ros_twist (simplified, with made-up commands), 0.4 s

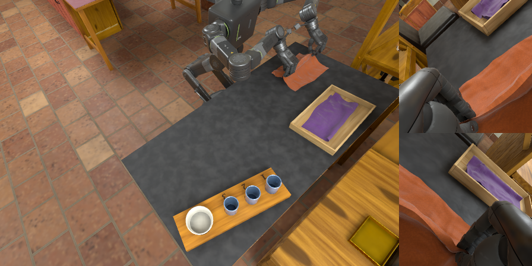R 451 -66 58, 7 -1 -100, 99 -9 7, 0, tips 13 34 123, 18 46 124, 3 45 124, -13 47 122, -28 49 109. L 485 151 58, 7 -2 -100, -97 22 -7, 0, tips 15 -30 124, 19 -44 123, 5 -43 124, -13 -47 122, -27 -49 109. Base. Camera 798 -1044 892, -45 37 -81, 74 67 -10

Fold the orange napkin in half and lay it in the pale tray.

right_twist: {linear: {x: 0.024, y: -0.043, z: 0.154}, angular: {x: 0.00, y: 0.11, z: 0.00}}
right_gripper: {position: 0.000}
right_thumb: {thumb_x: 0.000, thumb_y: 0.000, thumb_z: 0.000}
right_index: {index_x: 0.000, index_y: 0.000, index_z: 0.000}
right_middle: {middle_x: 0.000, middle_y: 0.000, middle_z: 0.000}
right_ring: {ring_x: 0.000, ring_y: 0.000, ring_z: 0.000}
right_little: {little_x: 0.000, little_y: 0.000, little_z: 0.000}
left_twist: {linear: {x: 0.018, y: -0.031, z: 0.147}, angular: {x: 0.02, y: 0.10, z: -0.02}}
left_gripper: {position: 0.000}
left_thumb: {thumb_x: 0.000, thumb_y: 0.000, thumb_z: 0.000}
left_index: {index_x: 0.000, index_y: 0.000, index_z: 0.000}
left_middle: {middle_x: 0.000, middle_y: 0.000, middle_z: 0.000}
left_ring: {ring_x: 0.000, ring_y: 0.000, ring_z: 0.000}
left_little: {little_x: 0.000, little_y: 0.000, little_z: 0.000}
cmd_vel: {linear: {x: 0.000, y: 0.000}, angular: {z: 0.000}}
